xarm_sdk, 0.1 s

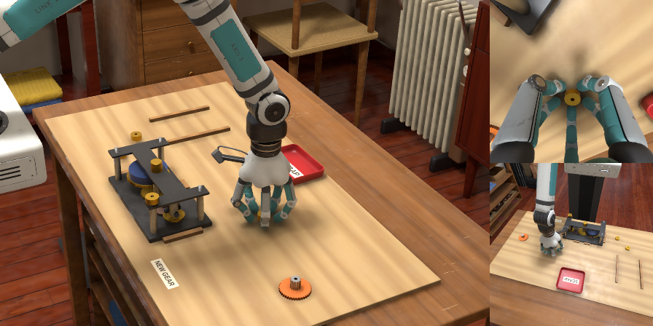R 594 -68 787, -1 0 -100, 99 -14 -1, 40, tips 0 -28 146, 27 -9 146, 17 23 147, -16 23 147, -27 -9 146. Base. Camera -70 -1248 1748, 39 75 -53, 89 -46 1
arm.set_servo_cartesian([594.5, -68.4, 786.8, -179.6, 0.2, 82.2])
arm.set_gripper_position(216)
arm.move_thumb(0.0, -27.7, 146.1)
arm.move_index(26.6, -9.0, 146.2)
arm.move_middle(16.6, 23.0, 146.9)
arm.move_ring(-16.3, 23.0, 146.8)
arm.move_little(-26.6, -8.6, 146.4)
base.move(0.0, 0.0, 0.0)

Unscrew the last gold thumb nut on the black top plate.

arm.set_servo_cartesian([593.9, -68.7, 808.6, -179.6, 0.3, 68.4])
arm.set_gripper_position(203)
arm.move_thumb(0.0, -26.6, 145.6)
arm.move_index(24.9, -8.5, 145.7)
arm.move_middle(14.6, 20.5, 145.9)
arm.move_ring(-15.3, 20.5, 145.8)
arm.move_little(-25.0, -8.2, 145.9)
base.move(-0.1, -0.1, 0.0)
